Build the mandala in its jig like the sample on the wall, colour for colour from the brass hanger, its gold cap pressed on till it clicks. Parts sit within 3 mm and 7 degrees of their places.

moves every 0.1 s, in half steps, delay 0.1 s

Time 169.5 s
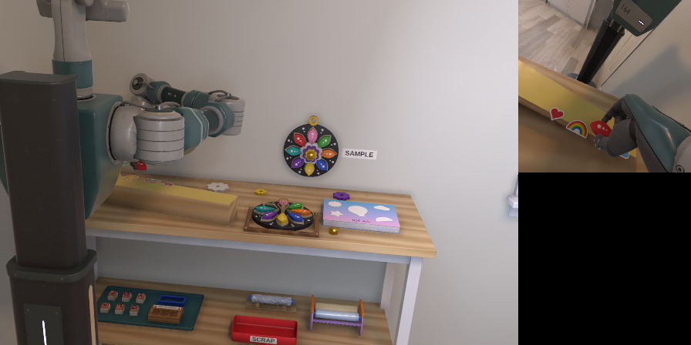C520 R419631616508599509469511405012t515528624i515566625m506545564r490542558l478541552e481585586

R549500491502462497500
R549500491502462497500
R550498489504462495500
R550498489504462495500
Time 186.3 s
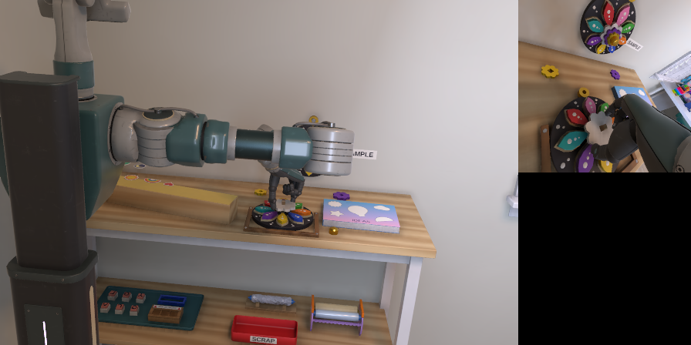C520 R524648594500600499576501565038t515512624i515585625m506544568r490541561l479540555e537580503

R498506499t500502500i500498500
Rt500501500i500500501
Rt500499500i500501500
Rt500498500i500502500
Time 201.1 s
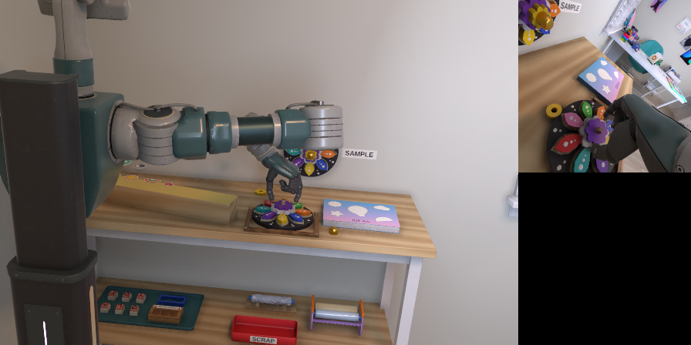C520 R524644594502600500600498493035t515512624i515581626m506544574r490541566l478539560e535574525

Rt500490501i500512500
Rt500482500i500519499
Rt500480499i500517499
Rt500485498i500513498
hold
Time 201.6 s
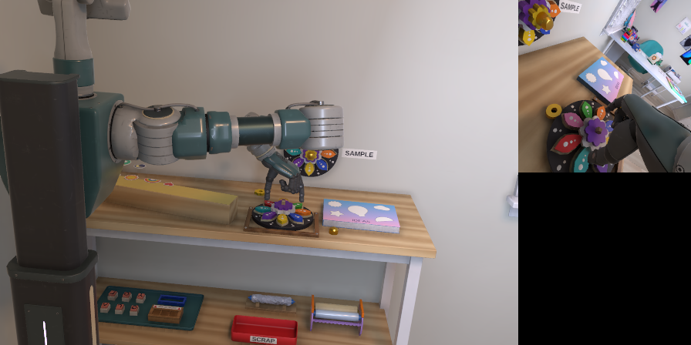C520 R524644594502600500600498493060t515496625i515599625m506544574r490541566l478539560e535574525

hold
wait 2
Rt500507501i500498501
R497498500500498500500t500513501i500492501
R492498514500488500500t500515500i500489501
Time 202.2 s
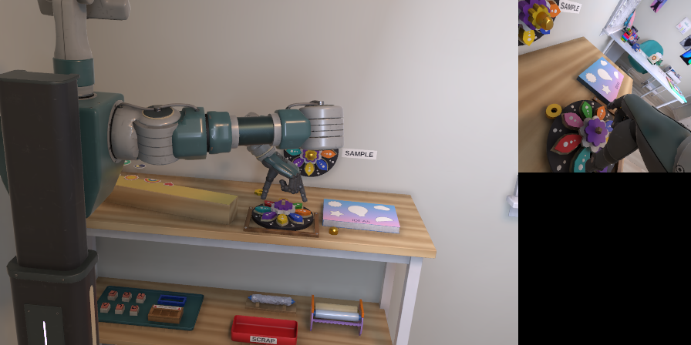C520 R524644594502600500600498493067t515492624i515604624m506544574r490541566l478539560e535574525

R486498529500478500500t500513495i500488501
R478498551500470500500t500512489i500487492
R473500569500464500500t501512484i500487487e488484541
R466504584502462501500t501507488i501488483
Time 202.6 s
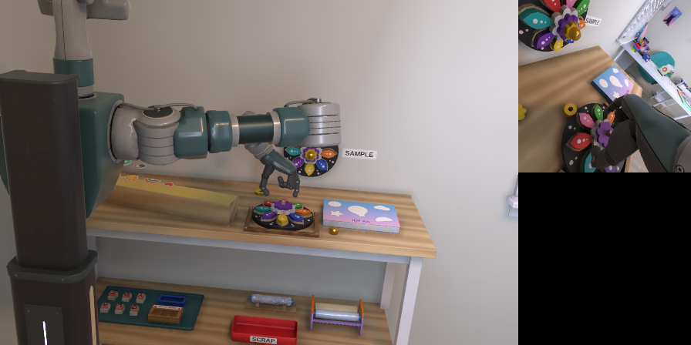C520 R521644602501600499599499511040t515510617i515586622m506544574r490541566l478539560e534573528

R462510591502462501500t500504492i500495490
R462524591502464501500t500503497i500497495
R463536589502464501500t500502500i500499500
R466542581502462501500t500508499i501492498m500500498r500500498l500501498
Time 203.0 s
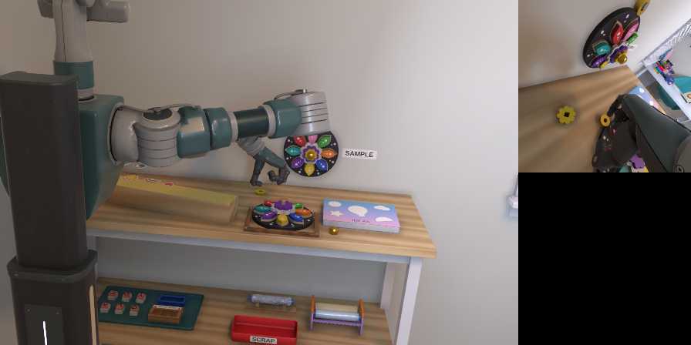C520 R514647622501600500592499538029t516517607i516578609m506544574r490541566l478539560e529571542

R471542571502464501500t500502499i500499500m499500500r500499500l501500500
R479534549502470501500t500507498i501494497m500500498r500500499l501500498
R486524529502478501500t500496500i500503500m500500501r500500502l500500501
R492512511500488500500
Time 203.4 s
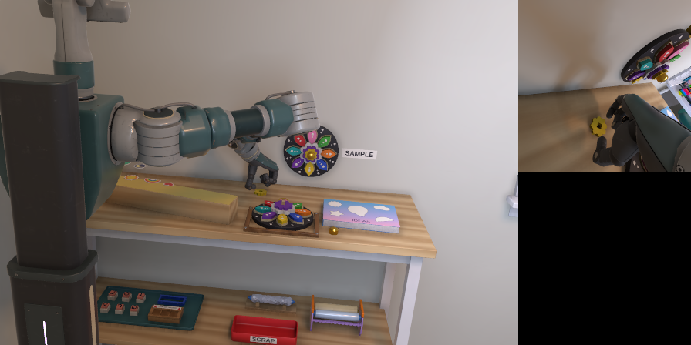C520 R508656636500600500580500559021t516522606i517573607m506544573r490540565l479539559e523574552

Rl500500501
Rt500498500
hold
hold
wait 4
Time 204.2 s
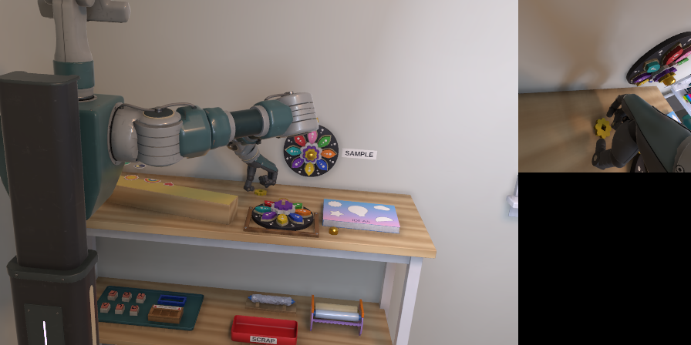C520 R508657637500600499578500562027t516517607i516576608m506544574r490541566l479539559e523575553

R501500498
R506500499503498500500
R507502497
R504506498
R498508499
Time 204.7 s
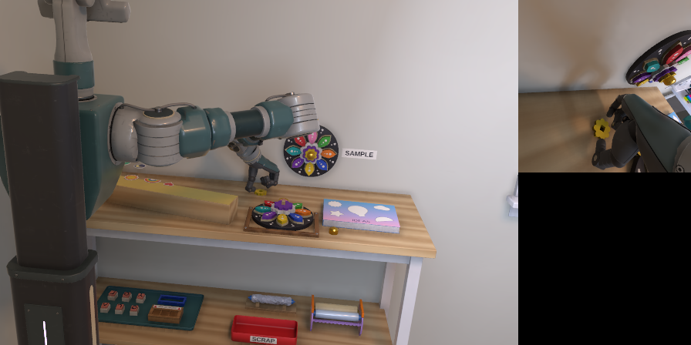C520 R509657637500600501578500563027t516517607i516576608m506544574r490541566l479539559e523575552

R498508499
R498510499
R498510499
R497510498
